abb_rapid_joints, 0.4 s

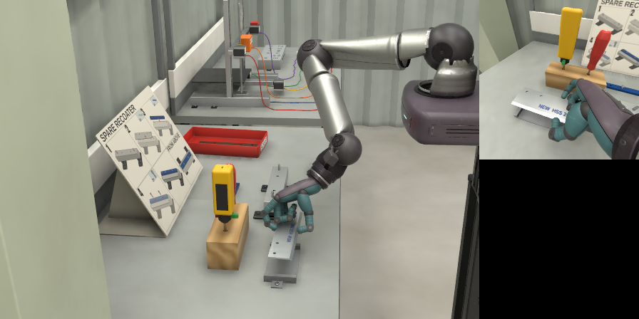R joints 23 99 56 119 9 -63 -38, 423 291 59, 6 52 -85, 100 -5 4, 28, tips 16 17 108, 16 78 108, 6 44 65, -10 41 58, -22 40 53. Torso joints 864. Base. Camera 330 1484 752, 15 -91 -39, -99 -15 -3
MoveAbsJ [23.2,99.4,56.4,119.5,9.1,-63.1,-38.0], vmax, fine, tool0;
g_MoveTo 28.5;
Set_thumb [16.1,17.2,107.7];
Set_index [15.8,77.8,108.1];
Set_middle [6.1,43.6,64.8];
Set_ring [-10.0,40.8,58.0];
Set_little [-21.5,40.5,52.5];
Set_torso [864.4];
Set_base [0.0,0.0,0.0];

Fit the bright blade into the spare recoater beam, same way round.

MoveAbsJ [43.7,88.0,51.7,130.3,5.3,-50.4,-38.9], vmax, fine, tool0;
g_MoveTo 13.9;
Set_thumb [16.9,26.8,105.2];
Set_index [17.4,67.2,105.0];
Set_middle [6.0,44.6,62.7];
Set_ring [-9.9,42.0,56.4];
Set_little [-21.7,41.9,50.5];
Set_base [-0.2,0.0,0.0];
